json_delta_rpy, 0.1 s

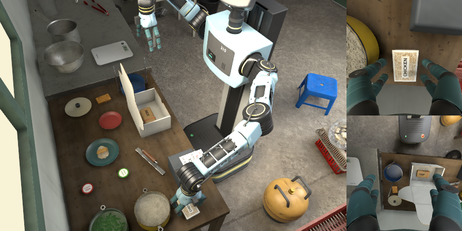R 404 -148 331, 0 0 -100, 0 100 0, 112, tips 19 -66 131, 19 66 131, -19 66 131, -19 -66 131. L 569 472 40, 1 0 -100, -100 3 -1, 70, tips 19 43 131, 19 -43 131, -19 -43 131, -19 43 131. Base. Camera 808 780 1012, -32 -56 -77, -87 49 0

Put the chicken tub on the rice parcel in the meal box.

{"left": {"position": {"x": 0.1, "y": -0.1, "z": -5.1}, "grip": 0.54, "thumb": {"thumb_x": 0.0, "thumb_y": -1.2, "thumb_z": 0.0}, "index": {"index_x": 0.0, "index_y": 1.1, "index_z": 0.0}, "middle": {"middle_x": 0.0, "middle_y": 1.0, "middle_z": 0.0}, "ring": {"ring_x": 0.0, "ring_y": -1.2, "ring_z": 0.0}}}
